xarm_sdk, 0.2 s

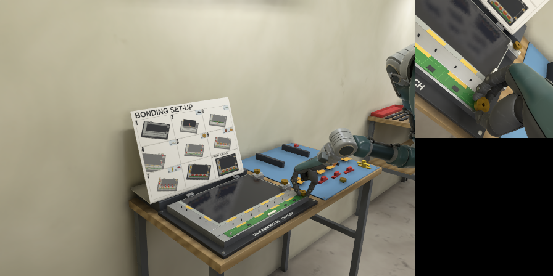R 309 -236 44, 0 2 -100, 73 -68 -1, 13, tips 12 33 123, 27 58 125, 6 65 125, -10 43 56, -22 42 51. Base. Camera 693 796 565, -5 -95 -30, -100 5 1
arm.set_servo_cartesian([309.2, -235.6, 44.1, -179.5, -0.7, 47.2])
arm.set_gripper_position(113)
arm.move_thumb(11.7, 33.3, 123.2)
arm.move_index(27.1, 57.7, 124.7)
arm.move_middle(5.7, 64.5, 124.7)
arm.move_ring(-10.1, 43.0, 56.0)
arm.move_little(-21.8, 41.6, 50.8)
base.move(0.0, 0.0, 0.0)

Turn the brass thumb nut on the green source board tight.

arm.set_servo_cartesian([309.9, -237.4, 44.6, -179.4, 0.0, 36.7])
arm.set_gripper_position(0)
arm.move_thumb(22.1, 65.4, 107.2)
arm.move_index(20.0, 40.9, 116.8)
arm.move_middle(4.9, 45.3, 115.3)
arm.move_ring(-10.2, 43.3, 55.8)
arm.move_little(-21.4, 41.6, 50.8)
base.move(0.0, 0.1, 0.0)
